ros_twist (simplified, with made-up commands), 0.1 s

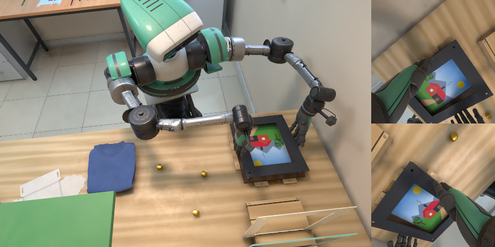R 501 234 99, 13 80 -59, -20 -56 -80, 30, tips 55 104 74, 27 143 97, 4 154 102, -17 144 97, -40 122 87. L 515 342 101, -11 -82 -57, -23 -54 81, 29, tips 56 -104 74, 27 -144 97, 4 -153 102, -17 -144 97, -40 -121 88. Base. Camera 859 -146 922, -55 14 -82, 33 94 -6

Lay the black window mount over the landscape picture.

right_twist: {linear: {x: 0.000, y: 0.022, z: -0.007}, angular: {x: 0.00, y: 0.00, z: 0.00}}
right_gripper: {position: 0.029}
right_thumb: {thumb_x: 0.000, thumb_y: 0.000, thumb_z: 0.000}
right_index: {index_x: 0.000, index_y: 0.000, index_z: 0.000}
right_middle: {middle_x: 0.000, middle_y: 0.000, middle_z: 0.000}
right_ring: {ring_x: -0.006, ring_y: -0.025, ring_z: 0.015}
right_little: {little_x: 0.000, little_y: 0.000, little_z: 0.000}
left_twist: {linear: {x: -0.001, y: 0.022, z: -0.008}, angular: {x: 0.00, y: 0.00, z: 0.00}}
left_gripper: {position: 0.027}
left_thumb: {thumb_x: 0.000, thumb_y: 0.000, thumb_z: 0.000}
left_index: {index_x: 0.000, index_y: 0.000, index_z: 0.000}
left_middle: {middle_x: 0.000, middle_y: 0.000, middle_z: 0.000}
left_ring: {ring_x: 0.000, ring_y: 0.000, ring_z: 0.000}
left_little: {little_x: 0.000, little_y: 0.000, little_z: 0.000}
cmd_vel: {linear: {x: 0.000, y: 0.000}, angular: {z: 0.00}}
